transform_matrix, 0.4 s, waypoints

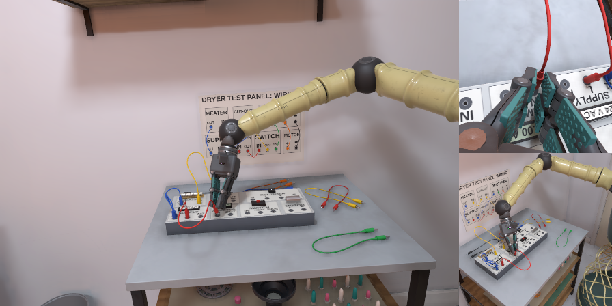R 779 41 84, -19 54 -82, 95 33 0, 10. Camera 176 597 499, 66 -68 -30, -73 -68 -6
matrix: -0.269 0.945 -0.186 0.779 0.775 0.327 0.542 0.041 0.573 0.002 -0.820 0.084; gripper: 0.010

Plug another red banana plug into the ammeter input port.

matrix: -0.269 0.945 -0.186 0.778 0.775 0.327 0.541 0.042 0.572 0.001 -0.820 0.079; gripper: 0.000
